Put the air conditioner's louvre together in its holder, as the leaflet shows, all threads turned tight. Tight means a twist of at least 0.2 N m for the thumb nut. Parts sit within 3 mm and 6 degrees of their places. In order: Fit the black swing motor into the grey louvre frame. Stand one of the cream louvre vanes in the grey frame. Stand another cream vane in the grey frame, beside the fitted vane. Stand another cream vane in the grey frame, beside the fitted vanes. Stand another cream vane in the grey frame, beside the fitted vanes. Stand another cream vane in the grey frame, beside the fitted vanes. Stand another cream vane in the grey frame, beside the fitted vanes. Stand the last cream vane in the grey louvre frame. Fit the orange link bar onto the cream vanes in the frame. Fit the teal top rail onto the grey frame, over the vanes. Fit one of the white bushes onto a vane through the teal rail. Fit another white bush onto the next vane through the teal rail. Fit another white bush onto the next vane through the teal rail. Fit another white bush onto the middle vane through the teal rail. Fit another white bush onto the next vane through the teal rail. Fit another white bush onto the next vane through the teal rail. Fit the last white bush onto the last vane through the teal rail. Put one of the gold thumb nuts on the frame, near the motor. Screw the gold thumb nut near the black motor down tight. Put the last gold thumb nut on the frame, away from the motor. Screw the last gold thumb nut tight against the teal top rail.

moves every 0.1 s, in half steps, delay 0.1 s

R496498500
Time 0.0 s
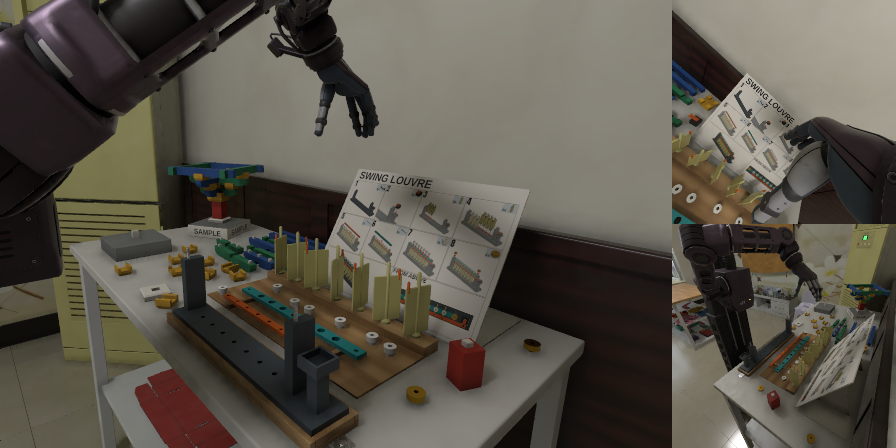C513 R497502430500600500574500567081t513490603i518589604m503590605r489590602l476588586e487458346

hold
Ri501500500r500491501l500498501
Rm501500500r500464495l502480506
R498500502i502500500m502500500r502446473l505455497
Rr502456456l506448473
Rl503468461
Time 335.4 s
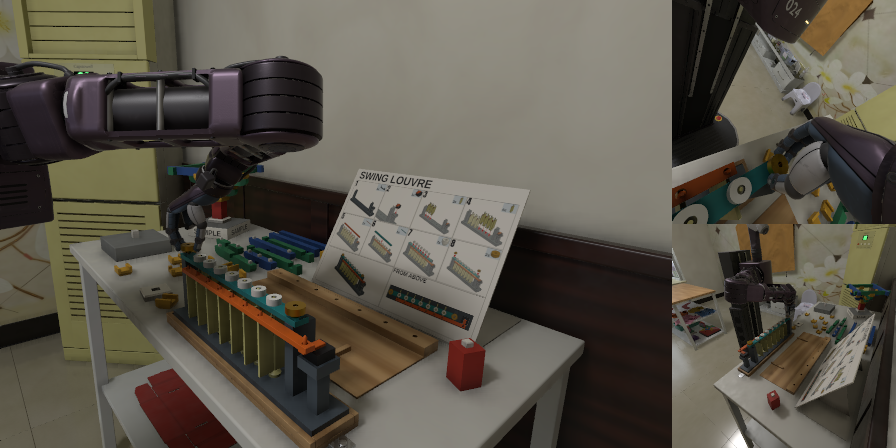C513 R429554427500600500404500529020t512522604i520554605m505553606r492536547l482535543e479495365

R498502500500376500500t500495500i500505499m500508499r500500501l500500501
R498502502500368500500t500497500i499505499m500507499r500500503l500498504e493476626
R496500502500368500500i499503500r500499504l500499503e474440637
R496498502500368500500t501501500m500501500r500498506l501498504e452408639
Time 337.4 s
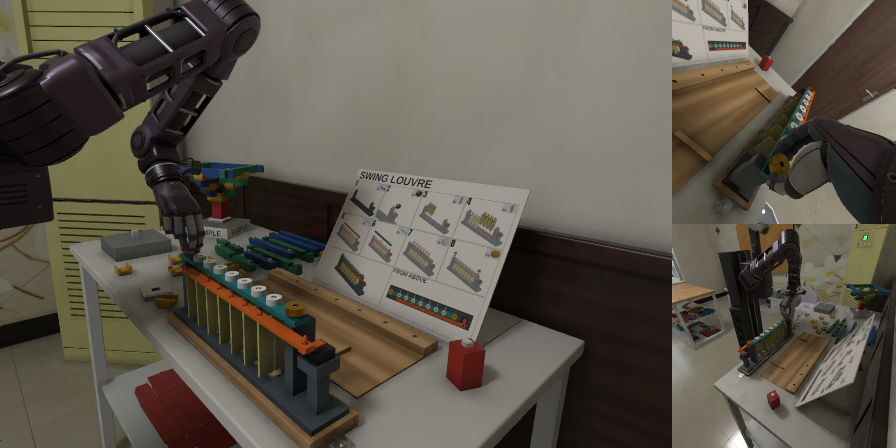C513 R429554426500600500568500427023t513521604i520557605m505557605r492534555l482533550e450461425

R498500500500598498500i500497500m500501500e536512472
R498500500500620500500t501506499m500498499
R498500502500626500500t501513497i499495498m500494497r500500498l500500498
R496500502500626500500t501517496i499493498m500491497l501500498e579546422
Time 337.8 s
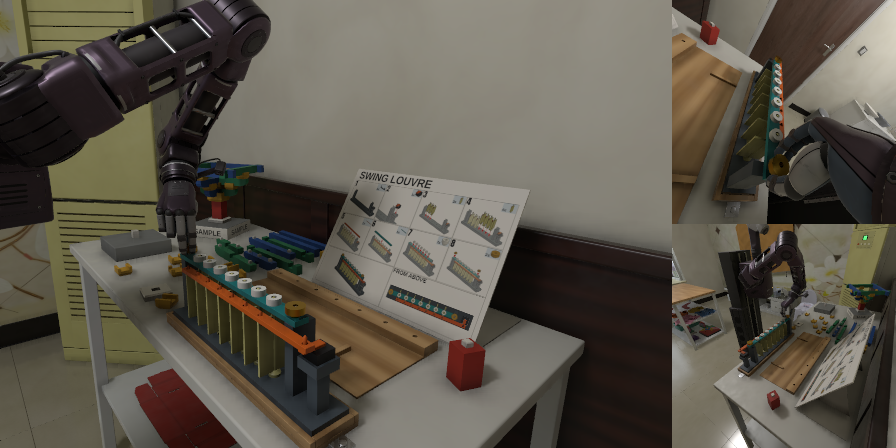C513 R429554426500600500518500402022t513520604i520555606m505556606r492534555l482533550e456463420

R496500502500626500500t501512497i499494498m500492497r500500498e590568399
R496500500500626500500t501509497i499495498r500500498l501500498e589586379
R498500500500626500500t501509498m499493498r500500498e576592364
R498500498500626500500i499496499r500500498l500500498e554592359
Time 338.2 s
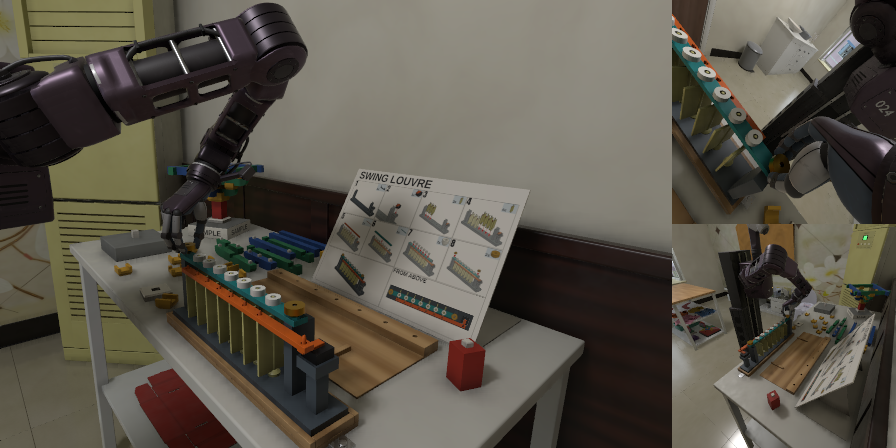C513 R429554426500600500437500422019t513523604i520554605m506556605r492534553l483533548e472475401

R498498500500628498500r500500498l500500498e535580354
R498498500498628498500t501511497i499495499m500493497r500500498
R498500500500618500500t501512496i499494498m500492496r500500498l500500498e499546380
R498498500500578502500t501513496i499493498m500490496r500500498l500501498
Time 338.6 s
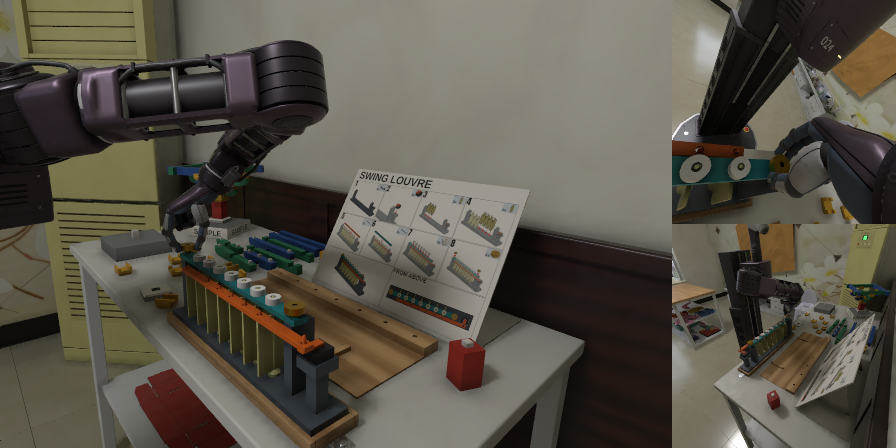C513 R429554426501600500400501498019t513523604i520555605m505556606r492534550l482533545e480490374

Rr500501498
R498498502500506500500
Rt501508498i499496499m500493497r500501499l500501499
hold
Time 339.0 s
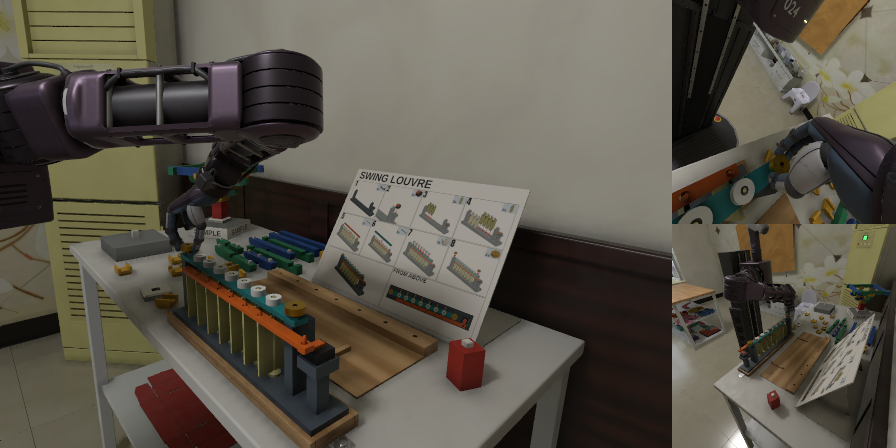C513 R429554426500600500405500532019t513523604i520554605m505555605r492535548l482534543e479493364

Rt500505499i500498499m500497499
R500500502500496498500t500501500i501500500m499500500l500499501
R500500502500468498500t500498500i500502500m500502500
R500500502500422498500t500496500i500504500m500504500
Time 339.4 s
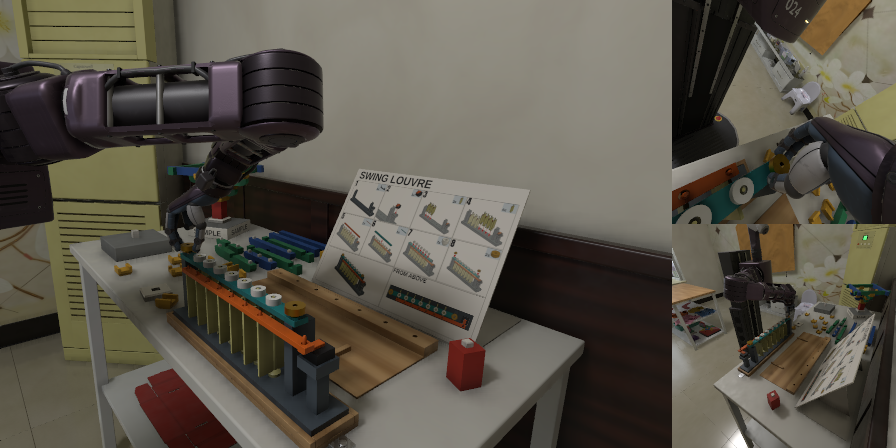C513 R429554426500600500404500529021t513522604i520555605m505557606r492535548l482534543e479493365

R498500502500386500500
R498500504498372500500t500499500m500503500r500500501e497486622
R496500502498370500500t500499500i500502500l500500502e482458629
R496498502500370500500r500499505e464432632
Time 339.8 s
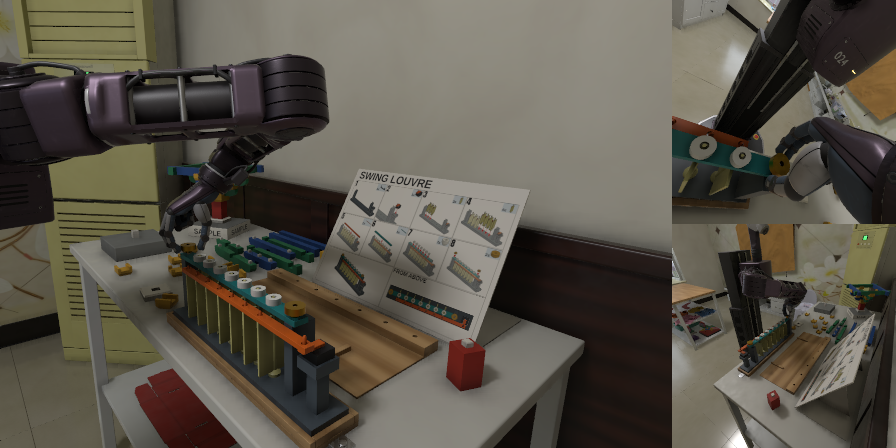C513 R429554427501600500410501457028t513519604i520559605m505560605r492535548l482534544e480492382

R496498500500370500500r500500504e444408629
R498498500500370500500r500499503l501499504e425406624
R498498500500370498500r500500502e413408609
R498498500500370498500e406420593
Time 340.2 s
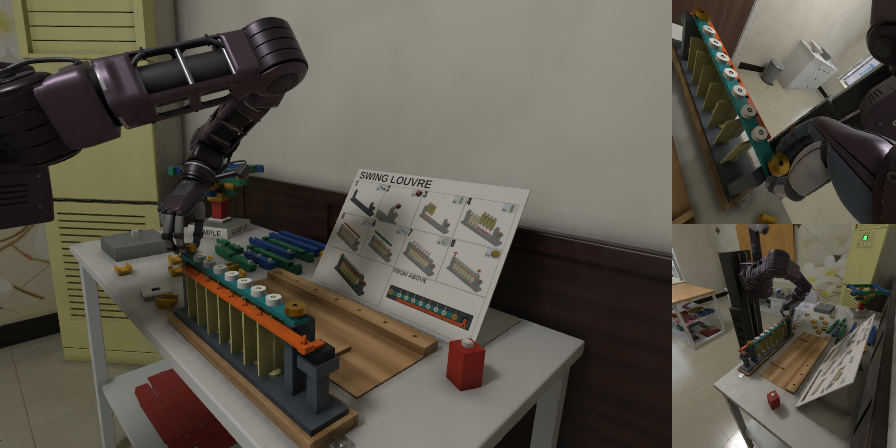C513 R429554427500600501477501403029t513519604i520560605m505561605r492534552l482533547e470476408

R498500498498370500500r500500502e412436573
R498500498498370500500l500500501e415446557
R498498500498396500500l500500501
R498498500500444500500r500500501
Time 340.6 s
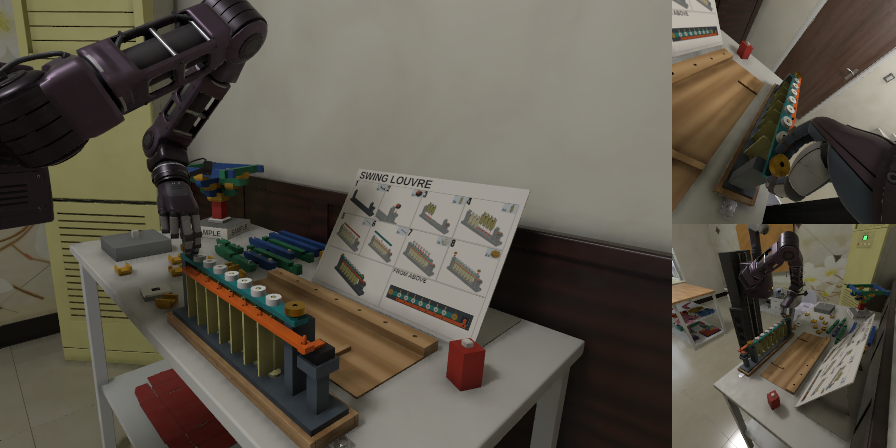C513 R429554426500600500561500420029t513518604i520560605m505561605r492534554l482533549e452463423

hold
hold
hold
R496500500500504500500t500504501i500496501m500495500
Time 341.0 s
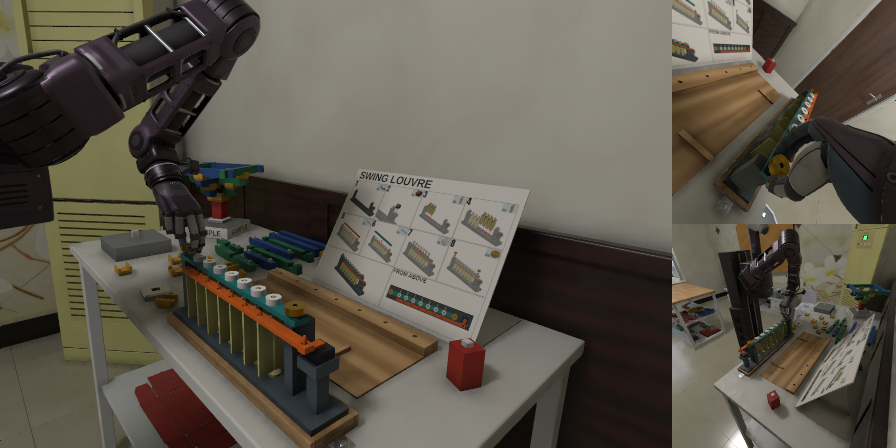C513 R429554426500600500572500430029t513518604i520560605m505561605r492534555l482533550e449461425

R496500500498508500500
R498500500498514500500t500504500i500495500m500495500e498498500
R498500500500524500500t500500499i500493500m500495500
R498500500500560498500i500493500m500494500
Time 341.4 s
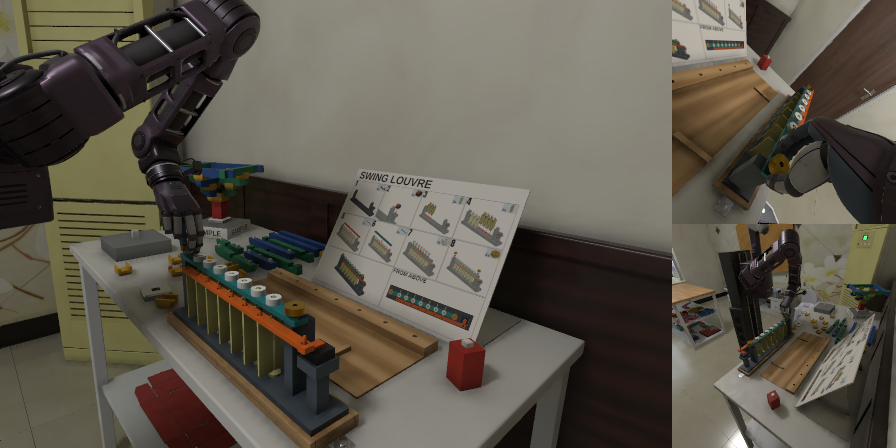C513 R429554426500600499567500426022t513521605i520556606m505556606r492534555l482533550e449461425

R498500500500598500500t500503499i500498499m500499499e540514470
R498500502500622500500t501509499i499497498m500497498r500500499
R496500502502626500500t501516497i499496498m500494497r500500497l500500498
R496498502500626500500t502517496i498494498m500491496l501500498e581546421
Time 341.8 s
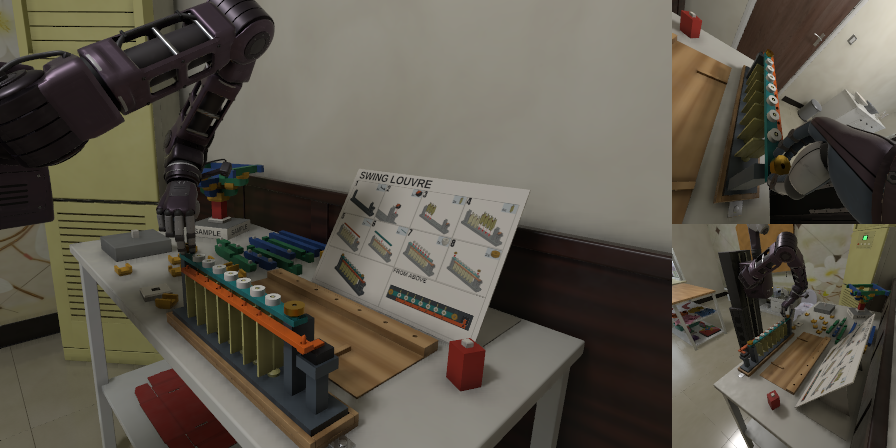C513 R429554426500600500507500400019t512522604i520553605m505556606r492534555l482533550e456463420

R496498500500626500500i498492498m500489496e592570397
R496500500500626500500t501514496r499500498l501500498e591588377
R496500502500626498500r499500498e576594364
R498500502500628498500i499492497r500500498l500500498e554594359
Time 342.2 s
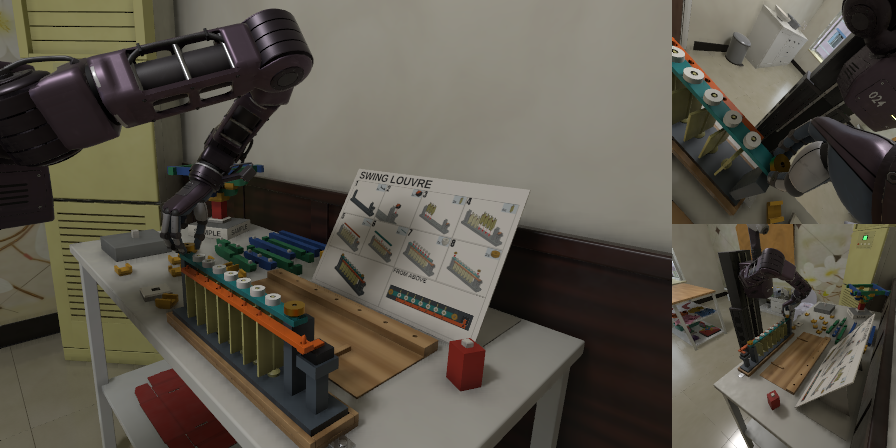C513 R429554426500600500429500429018t513524604i520553606m506556606r492534552l483533547e472475401

R498500502500626500500e532578360
R498500502502628500500m499490496r500500498l500500498
R498500502500620500500e499538380
R498498502500580500500
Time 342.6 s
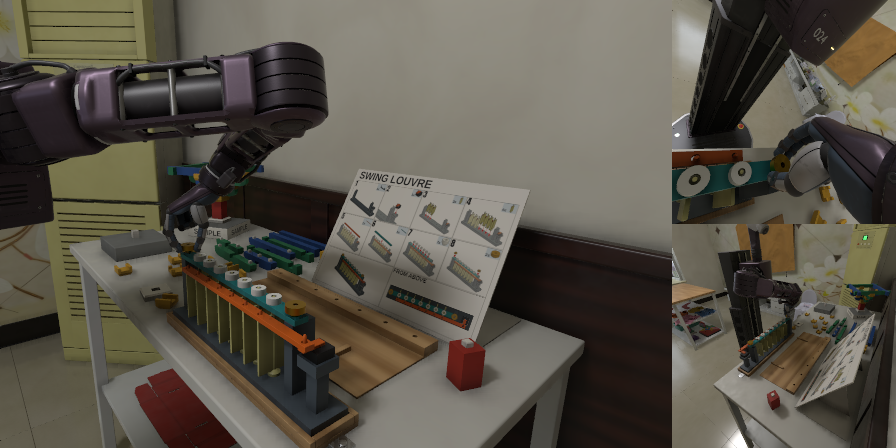C513 R429554426501600500400501508018t513524604i520553605m506556606r492534550l482533545e480490375

Rr500501498l500501499
R498500504500506500500
hold
R498498502
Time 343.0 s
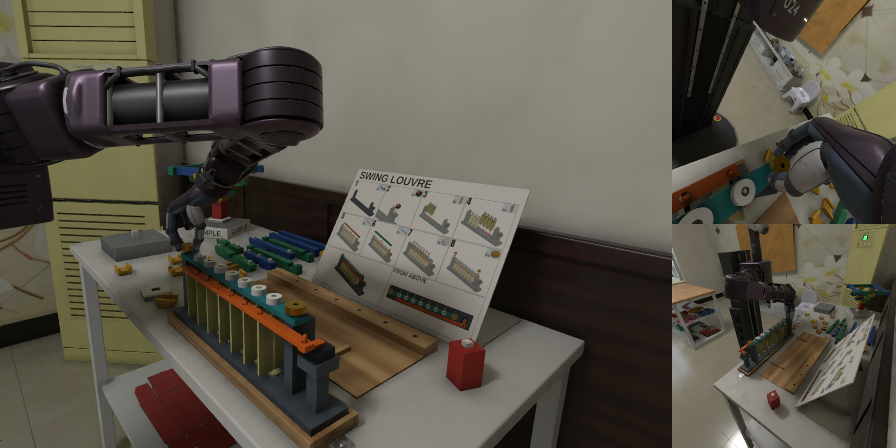C513 R428554426500600500405500532018t513523604i520552605m506555605r492535548l482534544e479493365

Rt500508498i499497499m500495498
R500500502500496500500t499500500i500501500m500500501
R500500502500470500500t500498500i500502500m500502500
R500500500500424498500t500496500i500504500m500504500
R498500502498388500500t500495500i500505500m500505499r500500501l500500501
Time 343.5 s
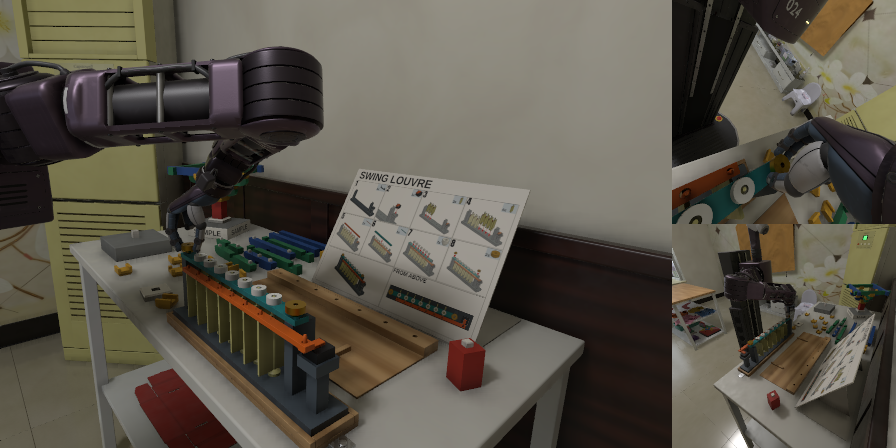C513 R429554426500600500403500526021t513522605i521555605m506557606r492535548l482534544e479493366

R498500502498372500500i499505500l500499503e497488622
R496500502500368502500t500498500m500502500r500499505e482468631
R496500500500368500500r500499504l500499505e466436630
R496498500500368500500m500499500e444414633
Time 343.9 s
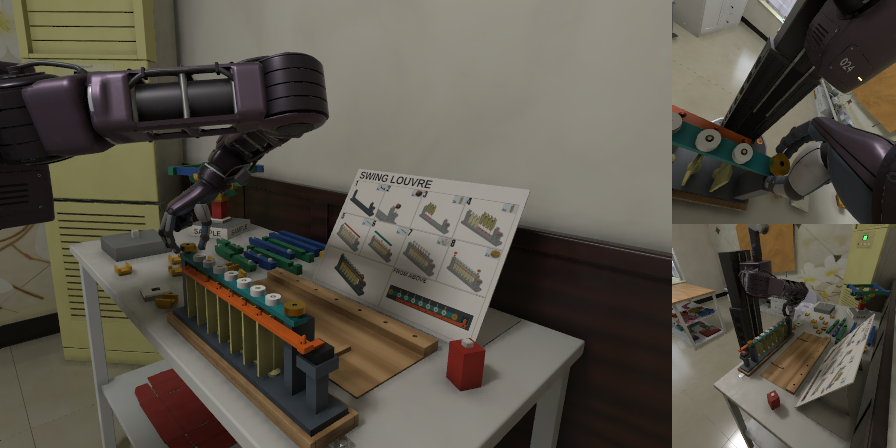C513 R429554427500600500415500448031t513518605i520561605m506562605r492534549l482533546e479489388

R498498500500370500500r500500502l500501502e423400626
R498498500500372500500r500500502l501501501e413410609
R500500500500370500500e411424591
R498500498500368500500r500500502e411438575
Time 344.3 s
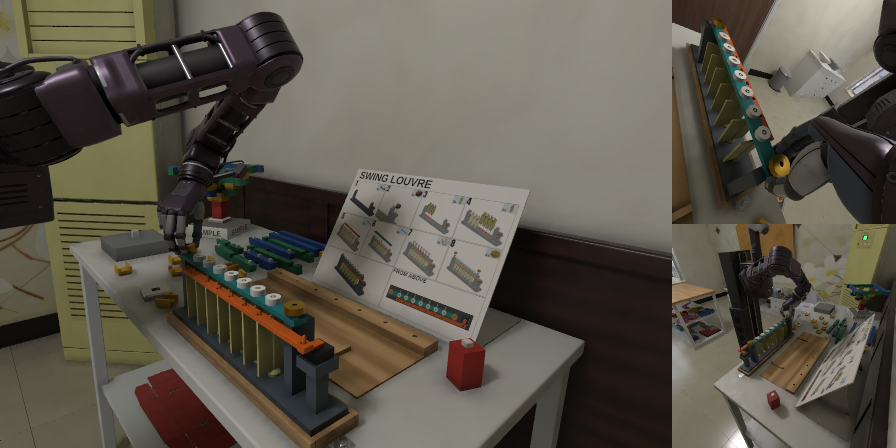C513 R429554427500600500486500401031t513517605i520561605m506561605r492534553l482533549e466472413

R498498500500370500500t500501500e412442559
R496498500500398500500e430454538
R498498500498444500500
R498500500500482500500
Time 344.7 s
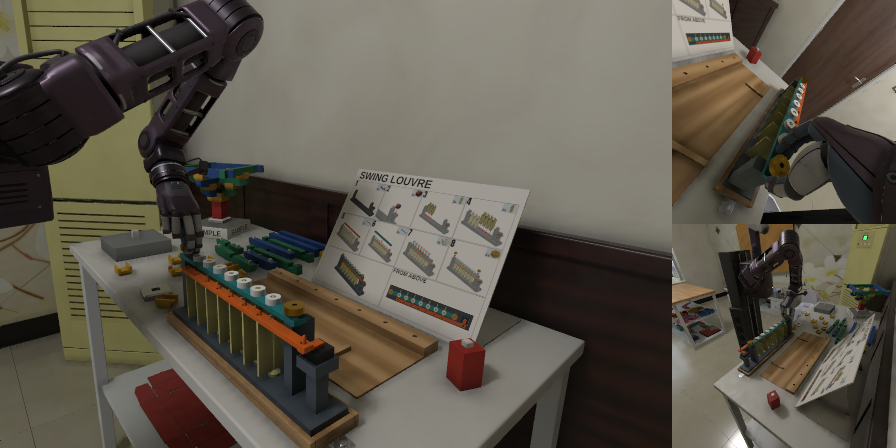C513 R429554427500600500565500424030t513518605i520561605m506561605r492534555l482533550e449461425

hold
R498500500
Rt500505500i500495500m500495500
R496498500500502500500
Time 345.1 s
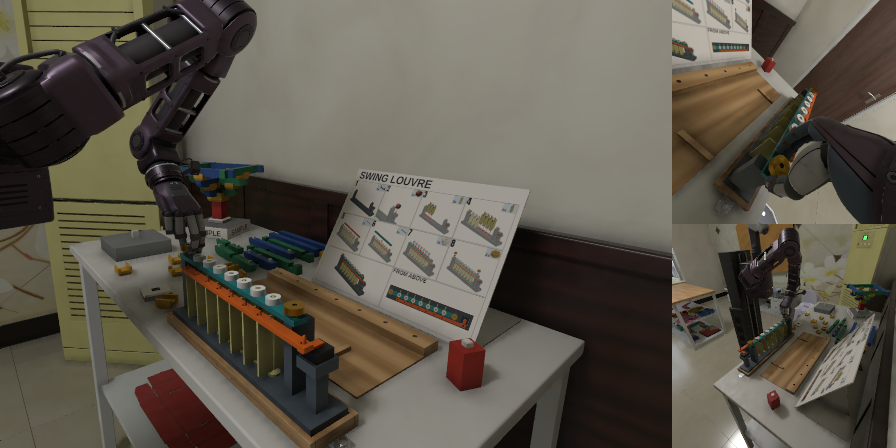C513 R429554427500600500571500430030t513518605i520561605m506561605r492534555l482533550e448460425

R498500500500506500500i500495500m500494500
R498500500500512498500t499499500i500495500m500494500
R498500500500524498500i500495500m500497500
R498500500500560500500i500495500m500500499e521508485
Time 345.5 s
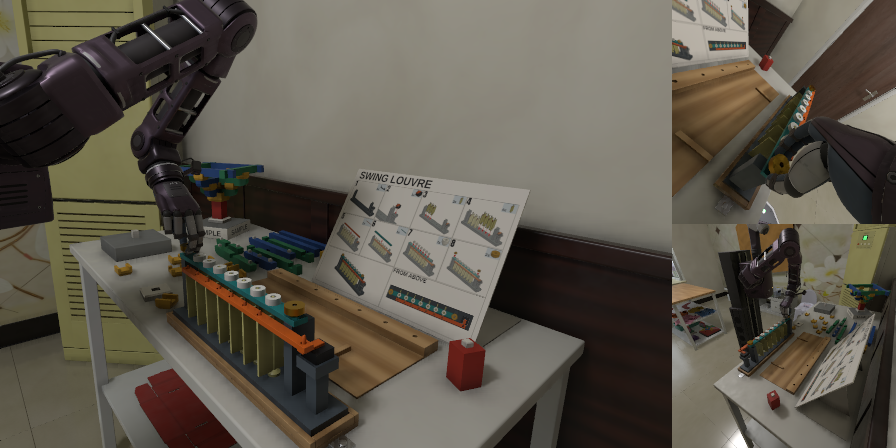C513 R429554427500600500568500427022t513520605i520555605m506555606r492534555l482533550e448460425

R498500500500598500500t500506499i500499500m499497499
R498500500500620500500t501512498i499496499m499494498r500500499l500500499e550516459
R496500502500626500500t501515496i499495497m499491497r500500497l500500498e570532442
R496500502500626500500t501515496i499493497e587552419
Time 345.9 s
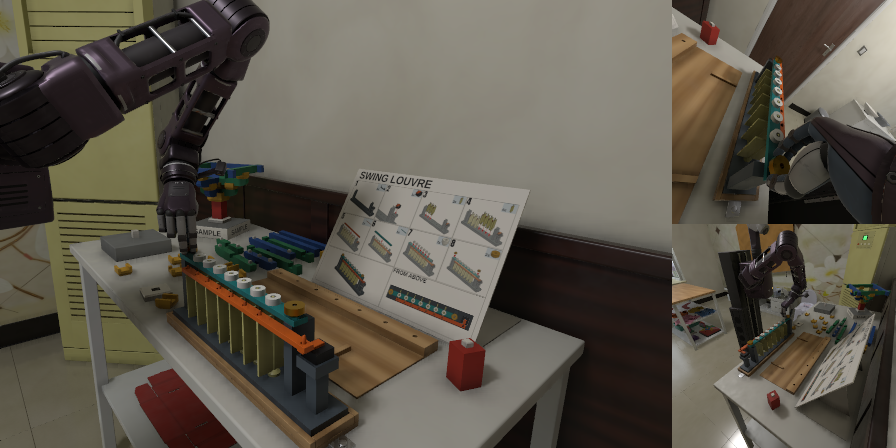C513 R429554426500600500518500402020t512521605i520553606m505555606r492534555l482533550e455462420

R496500500502626500500t501515496i499492497m500490496l500500498e592570397
R496498500502626500500m500489496r500500498l501500498e587582377
R496498502500626500500t500509498i499494499m500491497r500500498e578596362
R498500502500626500500t500511497r500500498l500500498e559600355
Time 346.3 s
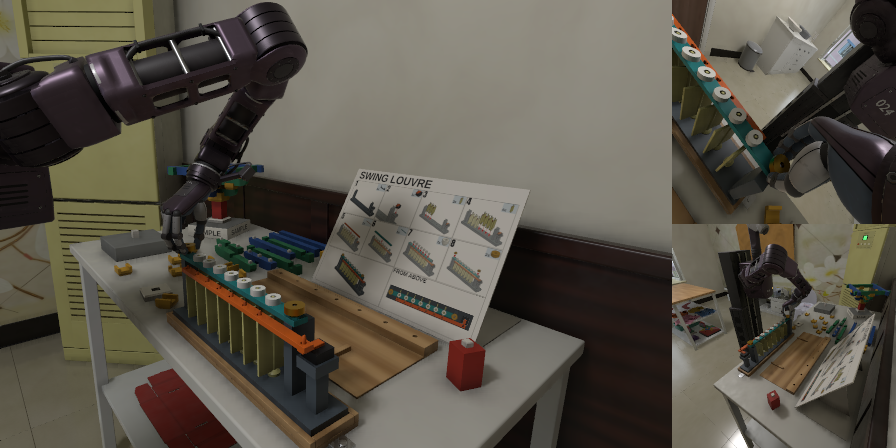C513 R429554426500600500437500422019t513523604i520553605m505555606r492534552l482533547e472475401

R500500502500626498500r500500498l500500498e535580356
R500500500500626498500t500510497i499495498r500500498
R498500500500618500500t500512497i499494498r500501498l500500498e499540380
R498498500500580502500t501514496m499490496
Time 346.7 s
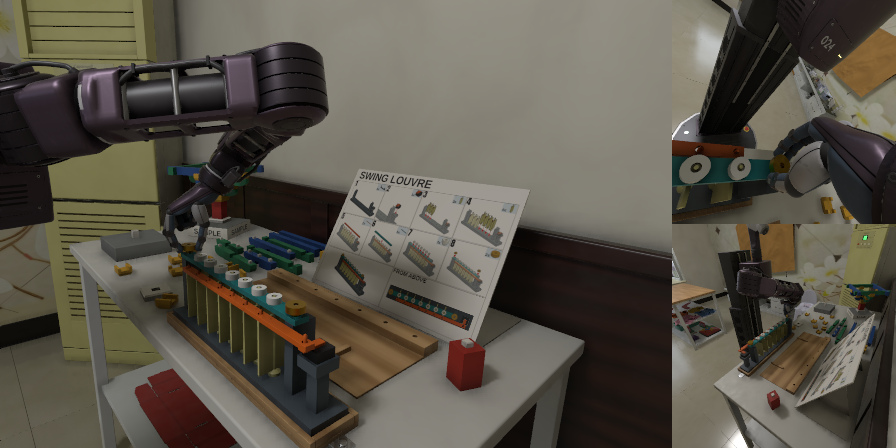C513 R429554426501600500400501497019t512522604i520553605m505555606r492533549l482533545e480490375

Rt501516496i498493498m499489496l500501499
Rr499501499
Rt501510497i499496498m500491496
R498500502i499496499l500501499
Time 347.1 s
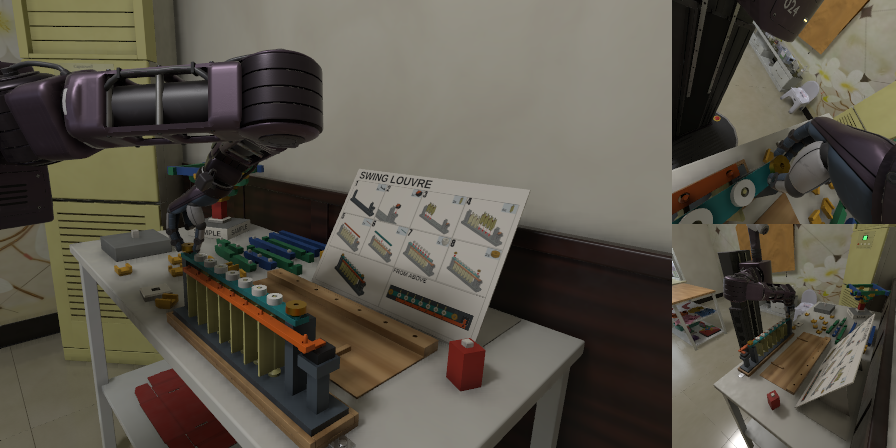C513 R429554426500600500405500532018t512522605i520552605m505554606r492535548l482534543e479493364

Rr500501499
Rt500506499i500498500m500496499
R500500500500498500500t500501500i500499500m500500501r500500501l500499501
R500500500500470498500t500498500i500502500m500502500r500499501
R500500500498424498500t500496500i500504500m500504500
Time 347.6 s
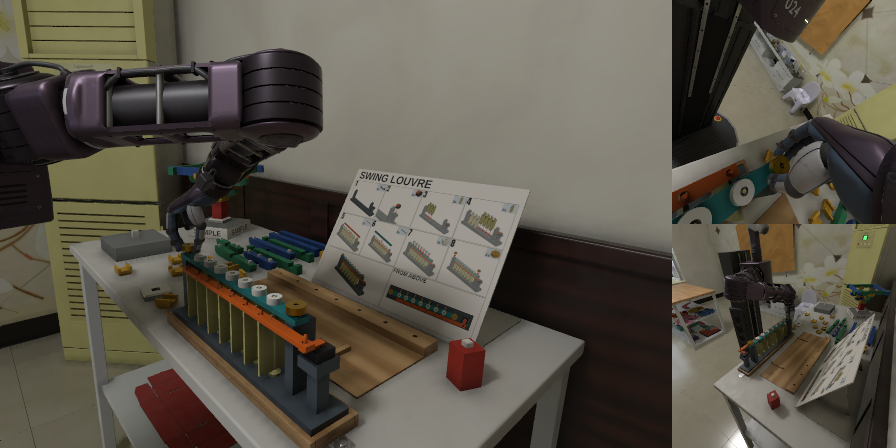C513 R429554426500600500405500530021t513521605i520554606m505556606r492535548l482534543e479493365

R500500502498386500500t500495500i500506499m500506499r500500502l500500501
R498500504498372502500t500497500i500506499m500505499r500498502e497486622
R496500504500370502500t500499500i500504500m500502499r500499505l501499504e485468627
R494500502500370500500l500500503e464432634
